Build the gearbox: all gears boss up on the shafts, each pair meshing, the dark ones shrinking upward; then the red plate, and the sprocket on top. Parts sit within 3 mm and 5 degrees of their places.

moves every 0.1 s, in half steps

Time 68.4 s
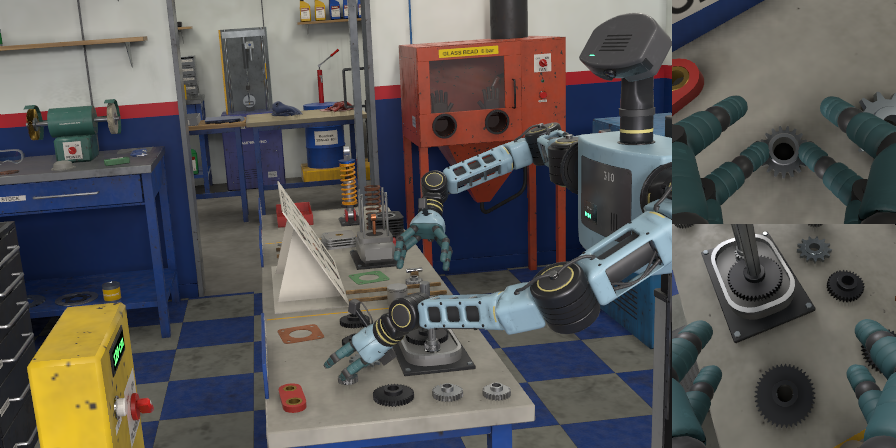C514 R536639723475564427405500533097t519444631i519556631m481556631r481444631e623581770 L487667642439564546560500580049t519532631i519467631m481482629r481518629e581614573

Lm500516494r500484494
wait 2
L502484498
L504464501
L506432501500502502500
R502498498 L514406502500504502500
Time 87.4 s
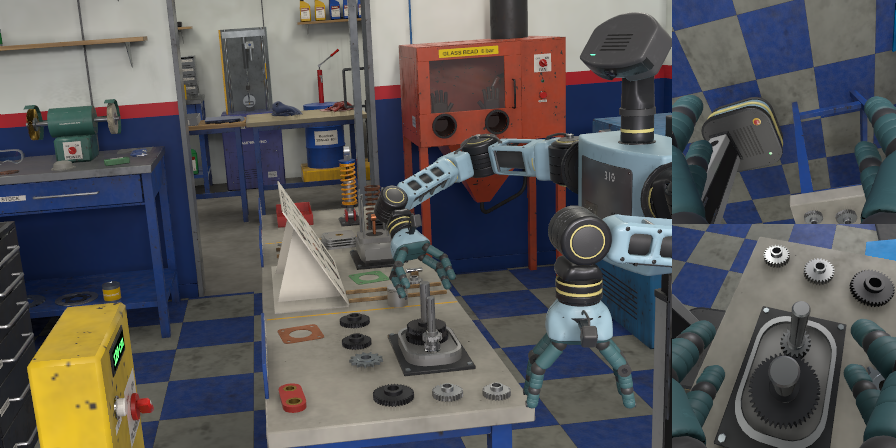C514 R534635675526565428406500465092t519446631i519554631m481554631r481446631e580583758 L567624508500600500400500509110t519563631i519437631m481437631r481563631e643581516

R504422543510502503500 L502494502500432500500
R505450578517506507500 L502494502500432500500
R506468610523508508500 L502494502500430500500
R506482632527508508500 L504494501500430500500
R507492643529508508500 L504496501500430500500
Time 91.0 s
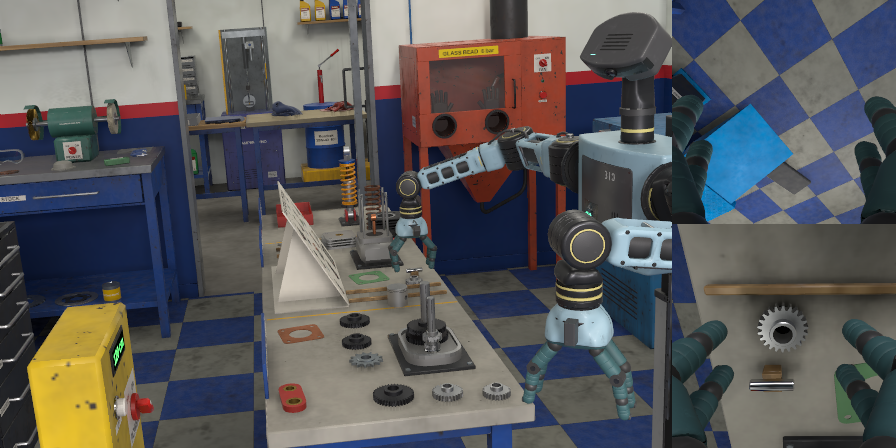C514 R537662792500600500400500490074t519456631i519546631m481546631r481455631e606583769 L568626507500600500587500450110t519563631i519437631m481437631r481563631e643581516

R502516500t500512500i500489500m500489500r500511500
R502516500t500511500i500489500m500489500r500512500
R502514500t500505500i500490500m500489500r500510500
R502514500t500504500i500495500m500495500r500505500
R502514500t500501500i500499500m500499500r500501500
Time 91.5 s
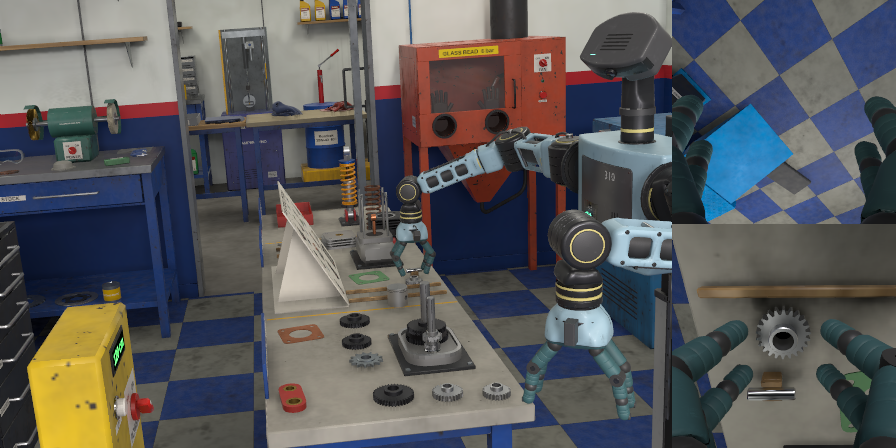C514 R537665793500600500400500490048t519468631i519532632m481532632r481468631e604583768 L568626507500600500587500450110t519563631i519437631m481437631r481563631e643581516

R502514500t500506499i500494499m500494499r500507499
R502516500t500501500i500499500m500499500r500501500
R502520500i500498500m500498500r500501500
R502528500
R502532498
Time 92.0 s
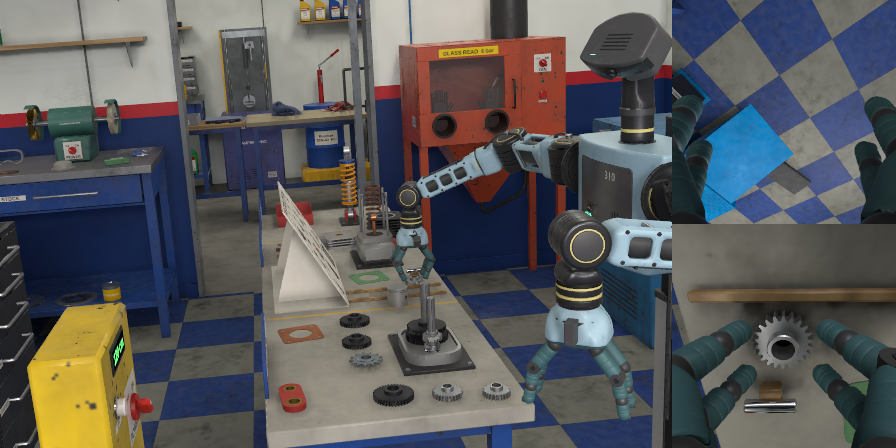C514 R537669793500600500400500490043t519471631i519530631m481530631r481471631e603584768 L568626507500600500587500450110t519563631i519437631m481437631r481563631e643581516

R502524498
hold
R502504500
hold
hold
Rt500505500i500495500m500495500r500505500
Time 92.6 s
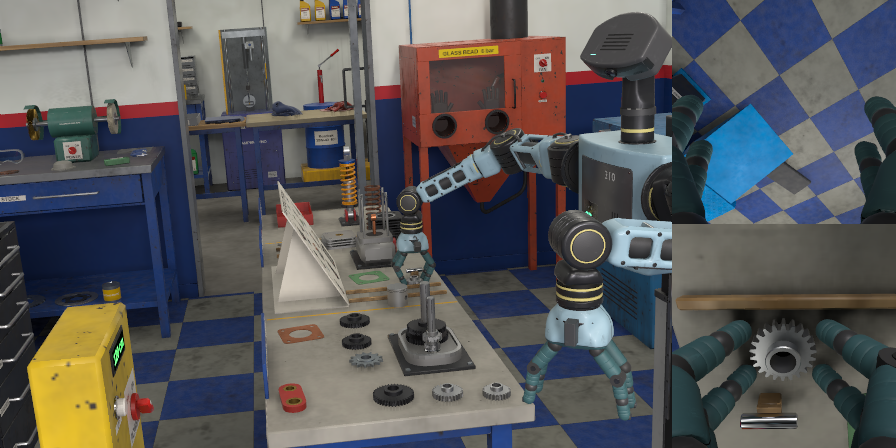C514 R537672793500600500400500491043t519470631i519530631m481530631r481471631e601584767 L568626507500600500587500450110t519563631i519437631m481437631r481563631e643581516

hold
Rt500505500i500495500m500494500r500505500
Rt500505500i500495500m500494500r500505500
Rt500505500i500494500m500494500r500505500
Rt500505500m500494500r500505500
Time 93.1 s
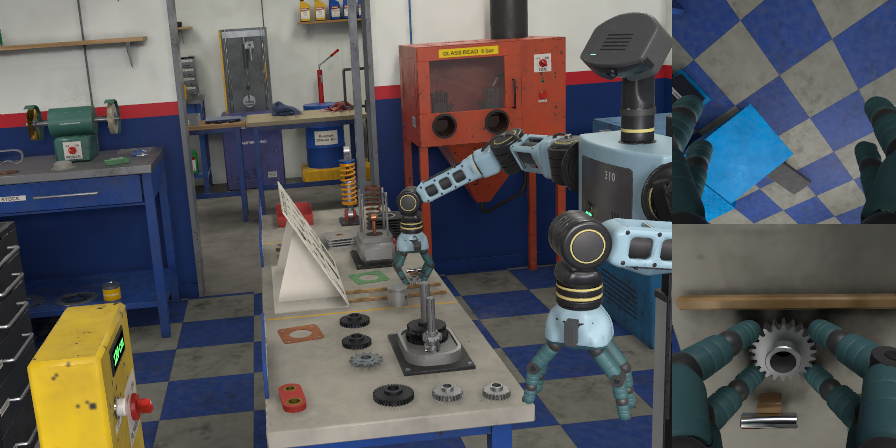C514 R537672793500600500400500490032t519477631i519524631m481523631r481477631e601584767 L568626507500600500587500450110t519563631i519437631m481437631r481563631e643581516

Rt500505500i500494500m500494500r500505500
Rt500501499i500498499m500498499r500502499
Rt500506498i500490497m500490497r500509497
Rt500510496i500483494m500483494r500516494
R502498500t500513495i500479492m500480492r500520492
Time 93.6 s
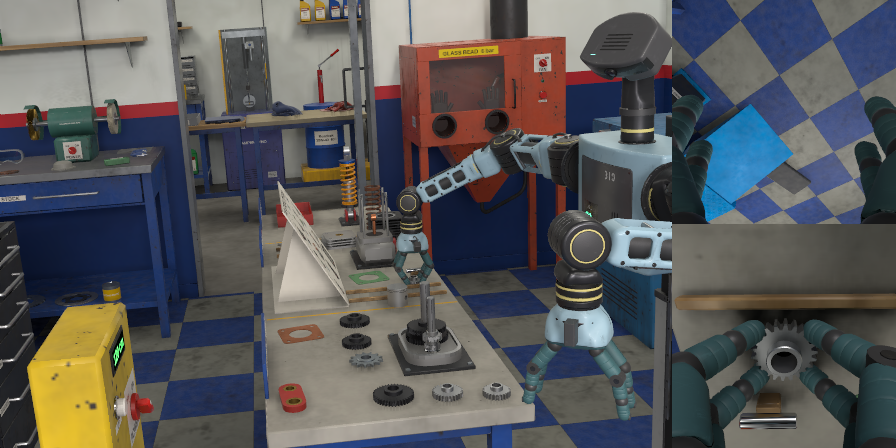C514 R536672793500600500400500490024t519480630i519520631m481519631r481481631e601584767 L568626507500600500587500450110t519563631i519437631m481437631r481563631e643581516

R502482500r500518493
R502460498
R502430486
R502406470500498500500
R500392443500496500500
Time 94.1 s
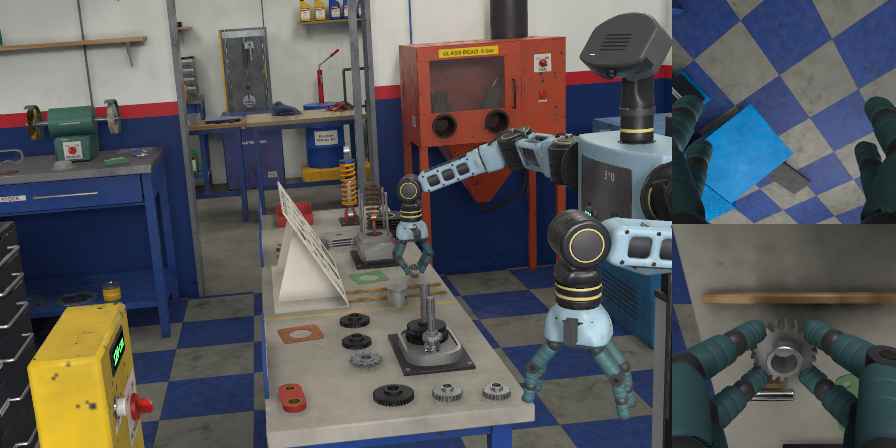C514 R537661790500600500401500490023t519481630i519520631m481518631r481482630e606583769 L568626508500600500587500450110t519563631i519437631m481437631r481563631e643581516

R500390421500494500500
R499398399500492500500
R499408385498492500500
R501420375498490500500
R501428369498490500500
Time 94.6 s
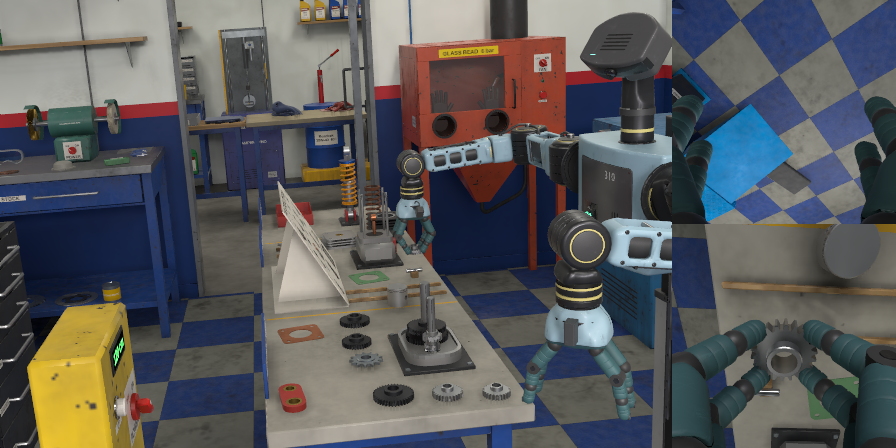C514 R536643769499600500401500484023t519481630i519520631m481518631r481482630e613581770 L568626507500600500587500450110t519563631i519437631m481437631r481563631e643581516

R502438365498490500500
R501446361498490498500
R499452356498490498500
R500458354498490500500
R500464354498490500500
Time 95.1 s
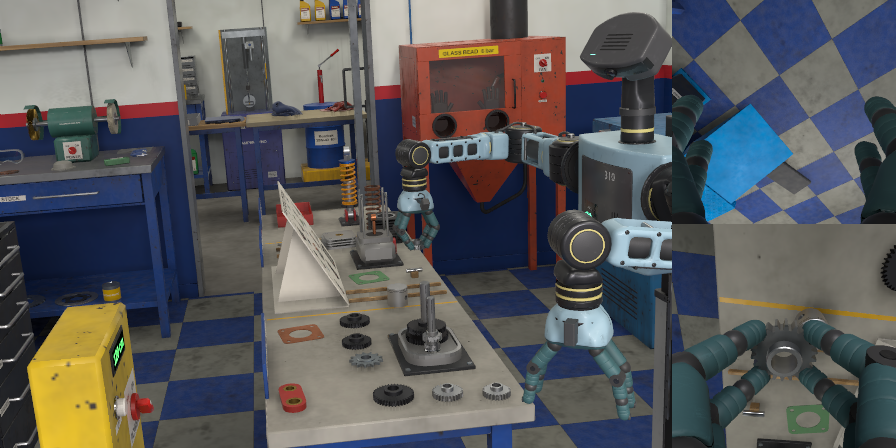C514 R536633744500600501402500478023t519481630i519520631m481518631r481482630e608580769 L568626507500600500587500450110t519563631i519437631m481437631r481563631e643581516

R502468353498490500500
R500472352498488500500
R500476350498488500500e411490471 Le498502500
R500482350498488500500
R500484350500490500500
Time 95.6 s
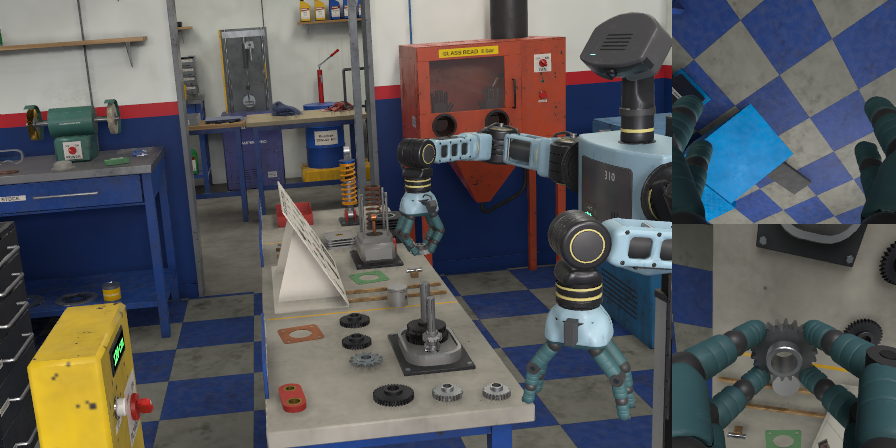C514 R535628711500600500405500470023t519481630i519520631m481518631r481482630e592579764 L568626507500600500587500450110t519563631i519437631m481437631r481563631e643581516

R502490351500490500500
R502494351498490500500
R502500351498490500500e399488420
R502506351498490500500e402488410
R502512353498490500500e409488403
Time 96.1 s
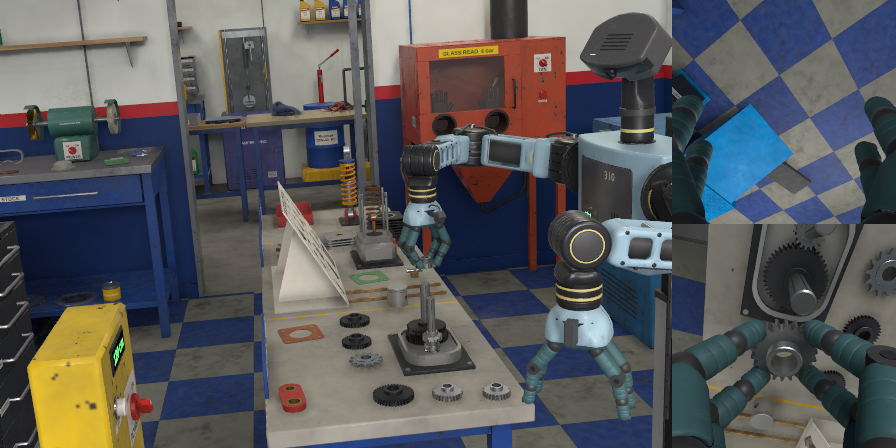C514 R535627681500600501407500464023t519481630i519520631m481518631r481482630e572577751 L568626507500600500587500450110t519563631i519437631m481437631r481563631e643581516

R501516361498492500500
R501518385498494500500
R503516413
R504512448
hold
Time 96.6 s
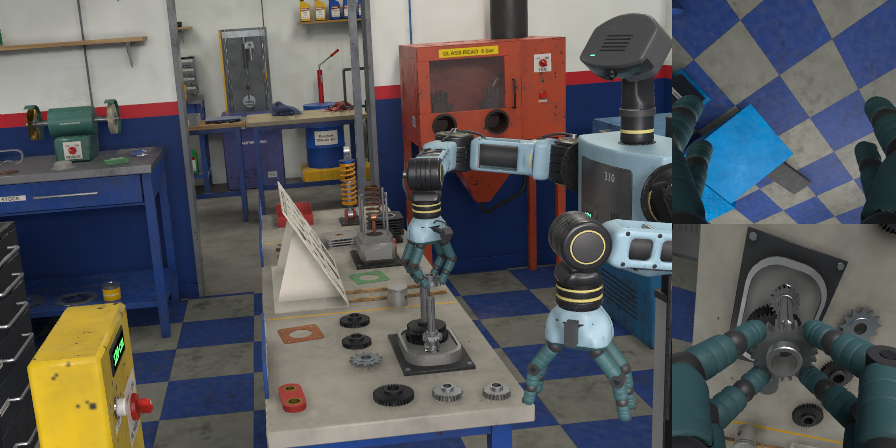C514 R534630662500600501408501461023t519481630i519520631m481518631r481482630e560576734 L568626507500600500587500450110t519563631i519437631m481437631r481563631e643581516

hold
hold
hold
R502502502498494500500
R501508504500490500500
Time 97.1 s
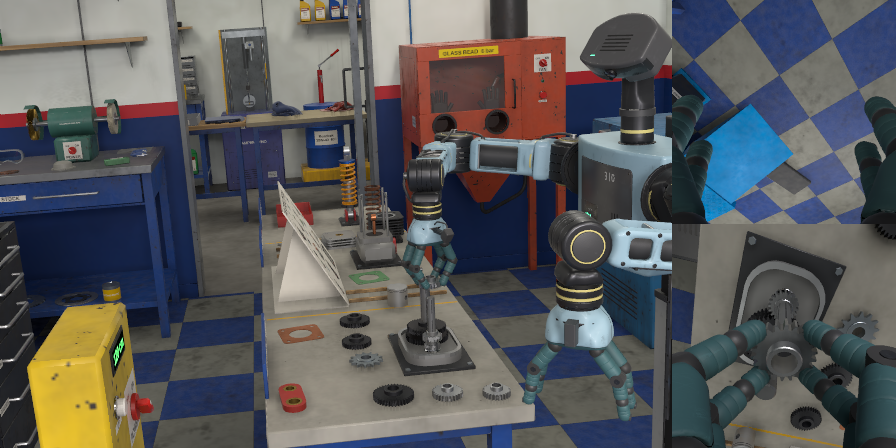C514 R534631661500600500409500460023t519481630i519520631m481518631r481482630e559577734 L568626507500600500587500450110t519563631i519437631m481437631r481563631e643581516

R501524504500488500500
R501540504t499511497i501481492m501482492r501518493
R502546502
R502544502i501481493m501482493r501518493
R502546502i501481493m501482493r501518493
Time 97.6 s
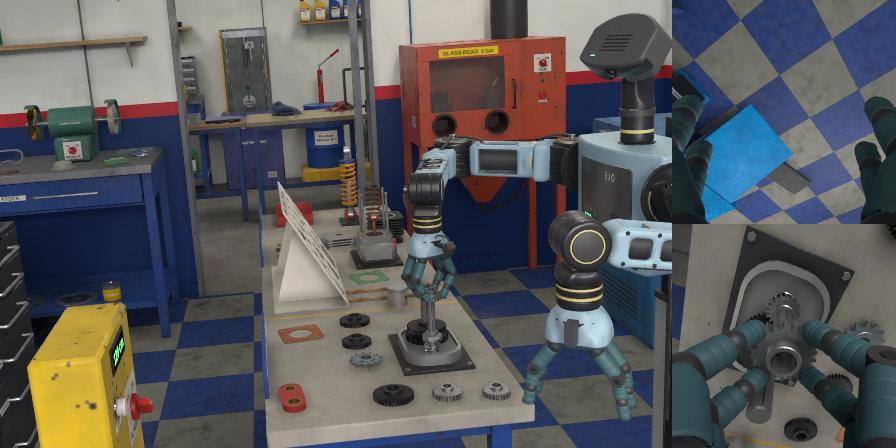C514 R534638662500600501410500456023t519481630i519519630m481518630r481482630e559580734 L568626507500600500587500450110t519563631i519437631m481437631r481563631e643581516

R502556502i501481493m501483493r501518493
R502572500i501481493m501483493r501518493
R502578500i501481493m501483493r501518493
R502568500i501481493m501483493r501518493e499522496
R502554500i501482493m501483493r501518493
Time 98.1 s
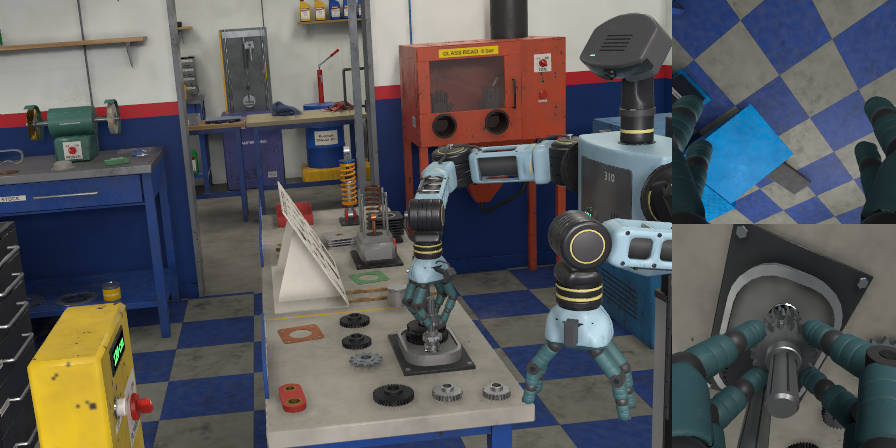C514 R534653662500600501410501456023t519480631i519519630m481518630r481482631e559585733 L568626507500600500587500450110t519563631i519437631m481437631r481563631e643581516

R502534500i501482493m501483493r501518493
Ri501482493m501483493r501518493
Ri501482493m501483493r501518493
Ri501482493m501483493r501518493
Ri501482493m501483493r501518493
Ri501482493m501483493r501518493
Rt500506498i501490497m501491497r501509497
R502500500t500500501i500501500m500501500r500501500
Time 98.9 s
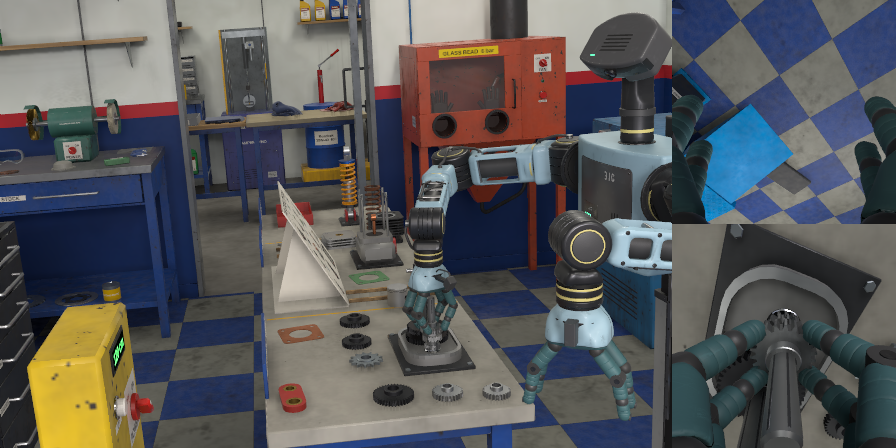C514 R534656662500600500410500456023t519480631i519520630m481518630r481481631e559587733 L568626507500600500587500450110t519563631i519437631m481437631r481563631e643581516

Rt500498500i500502500m500502500r500498500
Rt500496500i500504500m500504500r500496500
R502498500t500490500i500510500m500511500r500489500
R502494502t499475500i500523500m500526500r500475500
R502482502t499476500i500524500m500527500r500472499
R502464502t500484500i500517500m500518500r500482500
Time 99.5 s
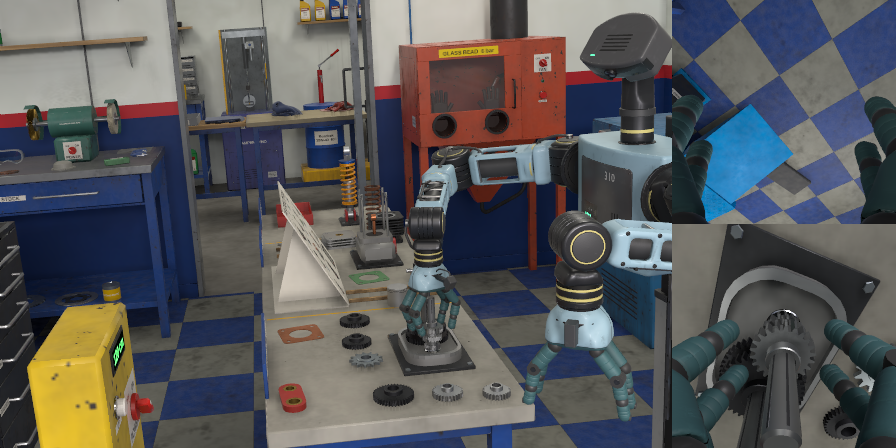C514 R534655661500600500410500455066t519458631i519539631m481540631r481460631e559586733 L568626507500600500587500450110t519563631i519437631m481437631r481563631e643581516

R502434502t500495500
R502404502t500499500r500499500
R504386503
R502380502e502448502
R496394489500504500500
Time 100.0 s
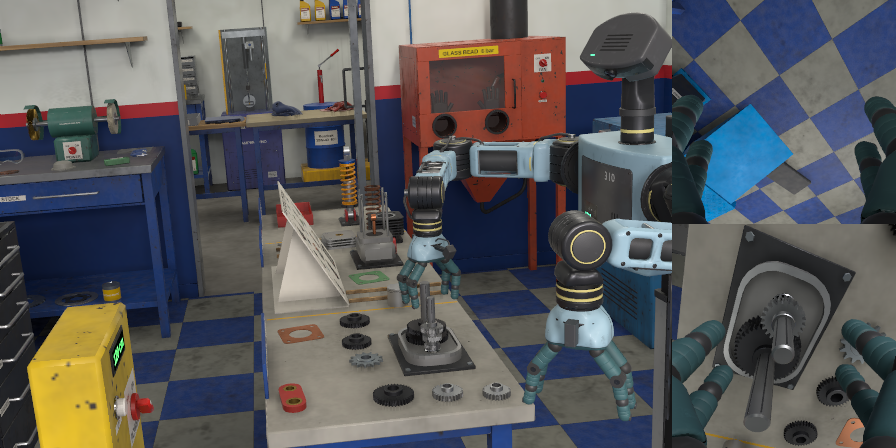C514 R534637661500600500410500456079t519452631i519547631m481548631r481452631e559580734 L568626507500600500587500450110t519563631i519437631m481437631r481563631e643581516

R482420469500508500500
R468452443500516500500
R452478416500520500500
R443502396500524500500
R438522388500526502500
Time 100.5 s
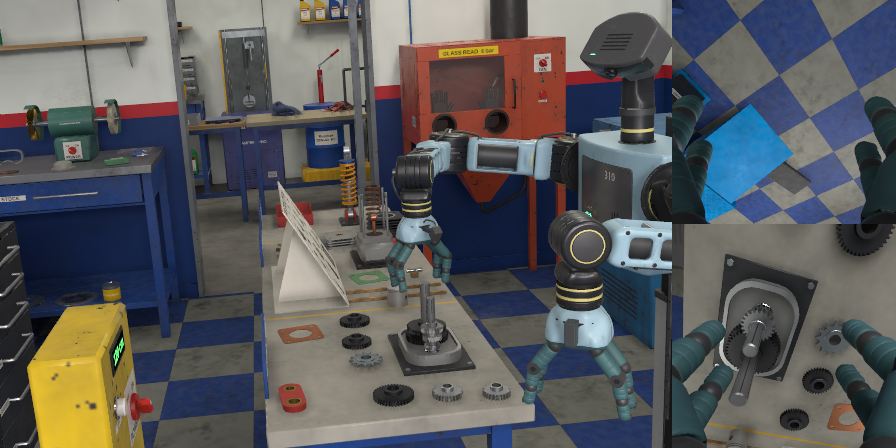C514 R527627649501600501406501465079t519452631i519547631m481548631r481453631e554575721 L568626507500600500587500450110t519563631i519437631m481437631r481563631e643581516

R438542388498526502500
R439558392498526502500
R444574399498524502500
R449590409497524504500
R457604423499520504500
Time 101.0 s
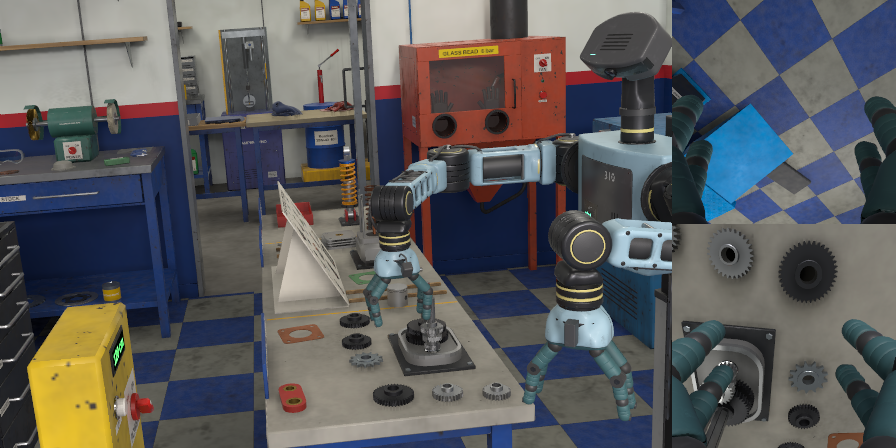C514 R515639627502600500402502482079t519452631i519547631m481548631r481453631e551581695 L568626507500600500587500450110t519563631i519437631m481437631r481563631e643581516

R466616440499516504500e524554396
R478610460499512504500
R487592478
R493564491
R498538500
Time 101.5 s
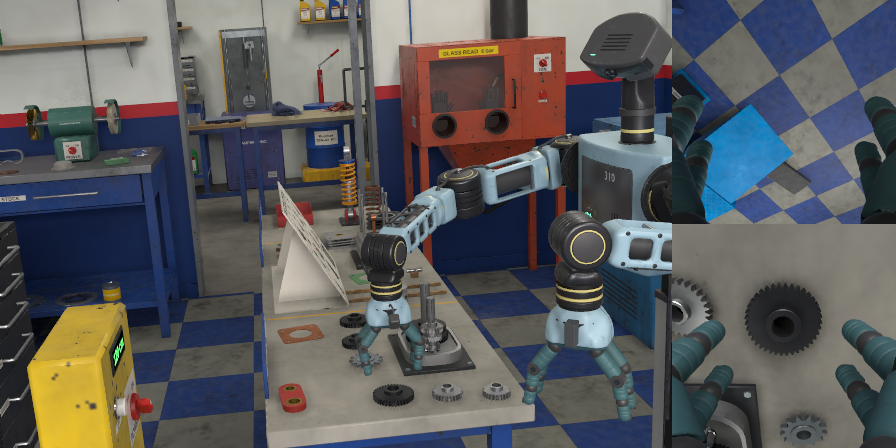C514 R510658618501600501400501490079t519452631i519547631m481548631r481453631e555590679 L568626507500600500587500450110t519563631i519437631m481437631r481563631e643581516

hold
hold
L502498502
hold
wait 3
R503498505
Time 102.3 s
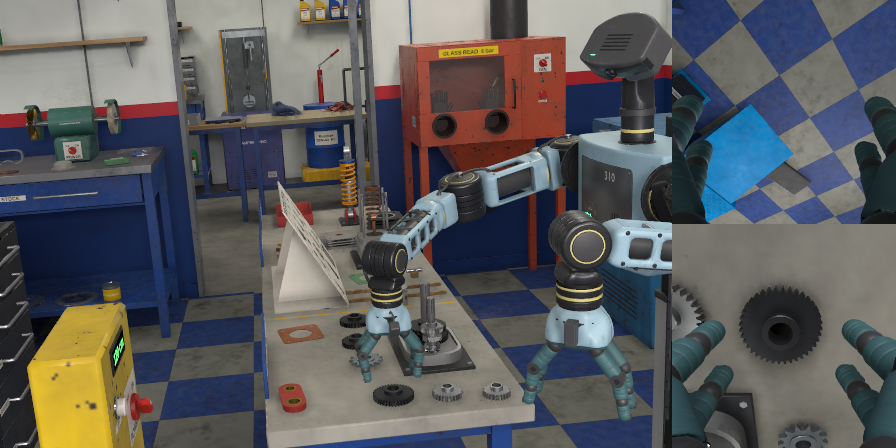C514 R510661618500600500400500490079t519452631i519547631m481548631r481453631e556592679 L568626507500600500587500450110t519563631i519437631m481437631r481563631e643581516

hold
hold
hold
R503514505
R505530505
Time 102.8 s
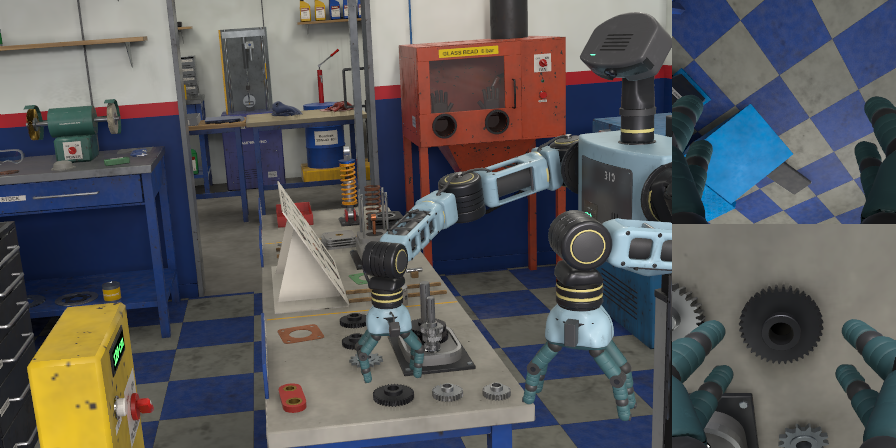C514 R510662619500600500400500490079t519452631i519547631m481548631r481453631e556592679 L568626507500600500587500450110t519563631i519437631m481437631r481563631e643581516

R505546505
R505550505
R504546503
R504540503
R504526503
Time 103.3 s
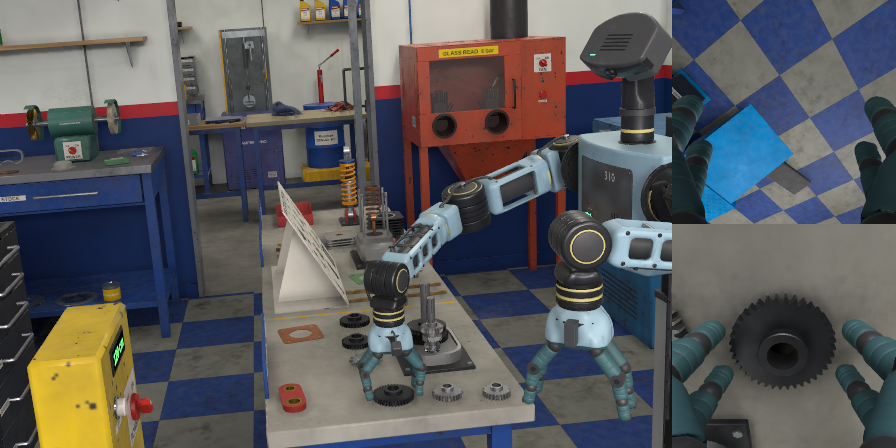C514 R510671619500600500400500490079t519452631i519547631m481548631r481453631e557597677 L568626507500600500587500450110t519563631i519437631m481437631r481563631e643581516

hold
hold
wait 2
Rt500505500i500494500m500494500r500506500
Rt500511500i500488500m500488500r500512500
Rt500511500i500488500m500488500r500512500
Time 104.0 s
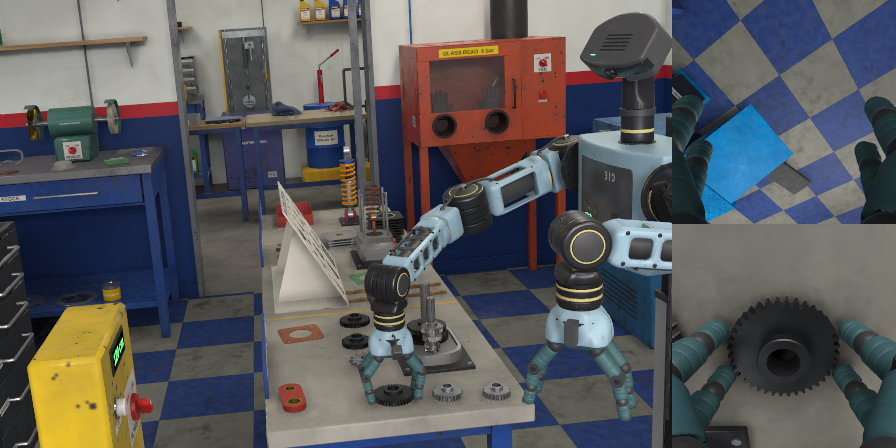C514 R510672619500600500400500490070t519457631i519543631m481543631r481457631e558598676 L568626507500600500587500450110t519563631i519437631m481437631r481563631e643581516

Rt500511500i500488500m500488500r500512500
Rt500501500i500498500m500499500r500501500
Rt500505499i500491499m500491499r500509499
Rt500510499i500482498m500483498r500517498
Rt500514498i500478496m500478496r500522496
R502494502m500480497
R502480502
R501458504
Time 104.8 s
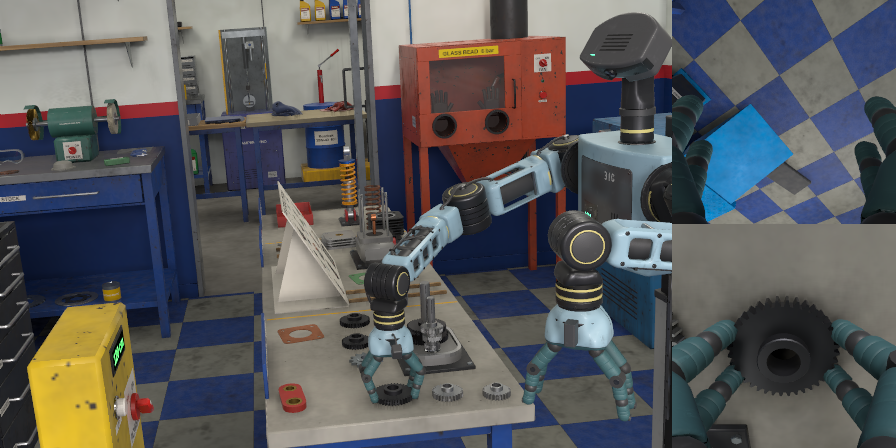C514 R510671619500600500400500490061t519462631i519538631m481538631r481462631e558597676 L567626507500600500587500450110t519563631i519437631m481437631r481563631e643581516

R505426509
R509400518e476446549
R515380533498498500500e470436566
R523372550500496500500e473434583
R528374569500494500500e478438596
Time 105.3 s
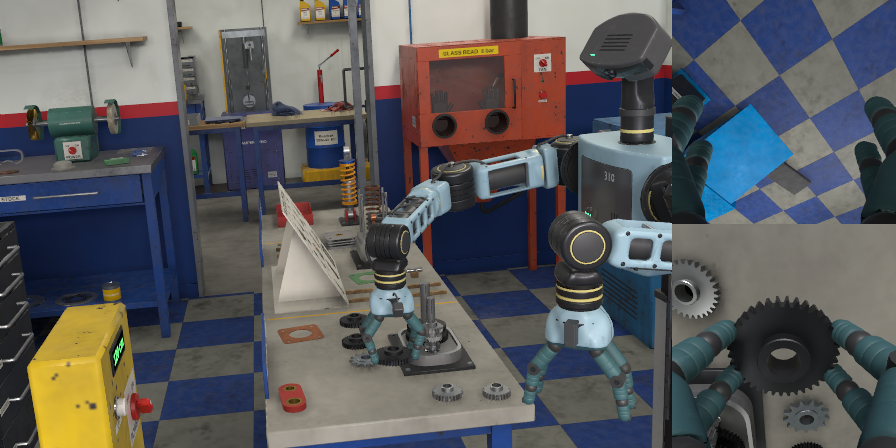C514 R512654623499600500401499489061t519462631i519538631m481538631r481462631e553588688 L568626507500600500587500450110t519563631i519437631m481437631r481563631e643581516

R534380582500494498500e486440605
R540394597500494498500e496444611
R544406608500492498500
R549422617500492498500
R552434623500490498500
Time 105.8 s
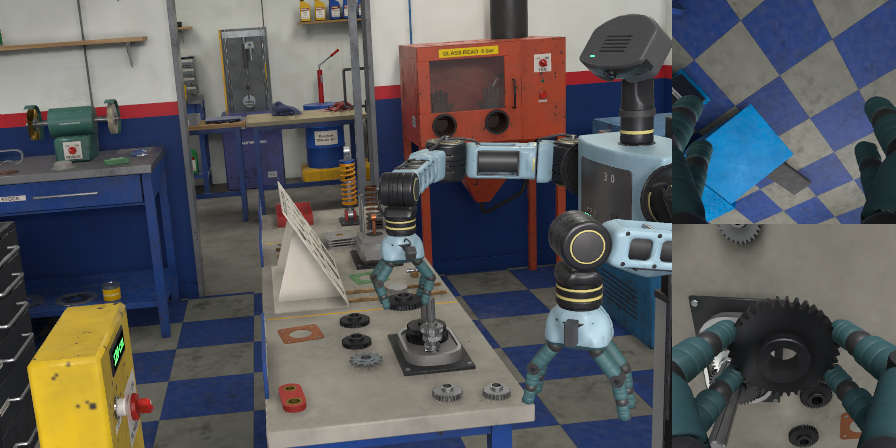C514 R520632644499600499401499484061t519462631i519538631m481538631r481462631e552577712 L568626507500600500587500450110t519563631i519437631m481437631r481563631e643582516

R553450629500490498500
R555466634502490498500
R555488632502490498500
R552506625502492498500e560506610
R543518604e555510589
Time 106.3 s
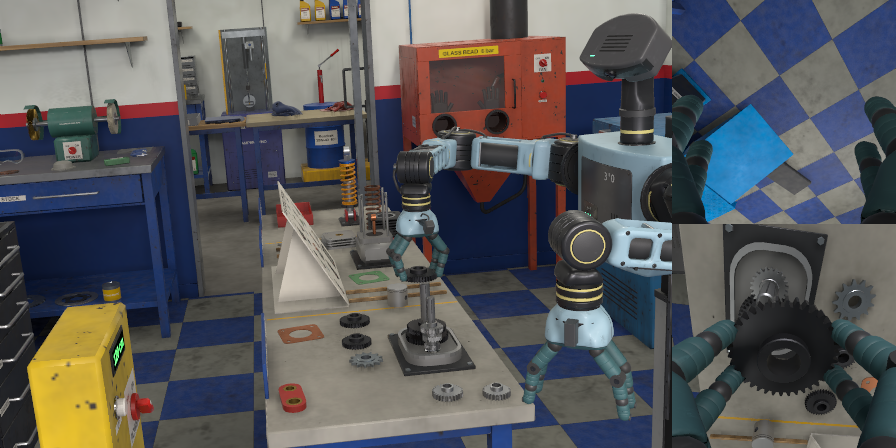C514 R530628669499600499403498477061t519462631i519538631m481538631r481462631e561576737 L568626507500600500587500450110t519563631i519437631m481437631r481563631e643581516

R533522578501496496500e543506561
R521516546
R511508522
hold
hold
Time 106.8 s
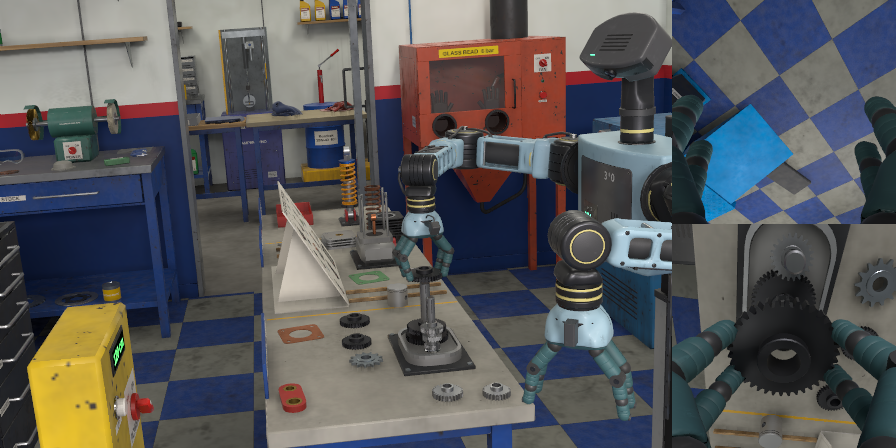C514 R533631676500600499403500476061t519462631i519539631m481538631r481462631e567577746 L567626507500600500587500450110t519563631i519437631m481437631r481563631e643581516

hold
R502510502
R502522502
R502532502
R502538502
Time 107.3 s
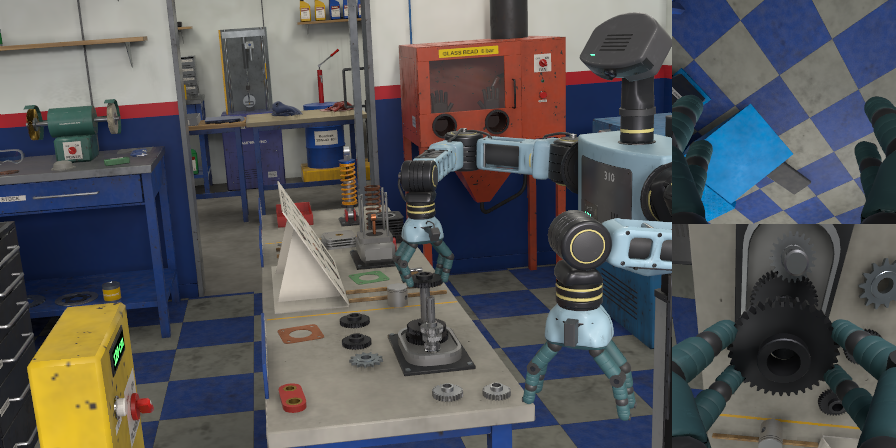C514 R533635677500600500403500476061t519462631i519538631m481538631r481462631e567578746 L568626507500600500587500450110t519563631i519437631m481437631r481563631e643581516

R502552502
R502568502
R502580502
R502584502
R504572503
